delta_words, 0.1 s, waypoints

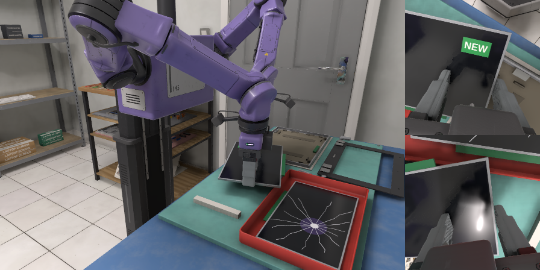R 118 335 635, 3 99 12, -27 12 -95, 61. L 172 335 831, -3 99 -12, 27 12 96, 61. Base. Camera 400, 0 35 94, 100 1 0

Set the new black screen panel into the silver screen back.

R right 55 away 37 tipaway 1 ccw 16 tipright 1 close 1 L left 1 up 1 away 36 tipnear 1 ccw 16 close 1
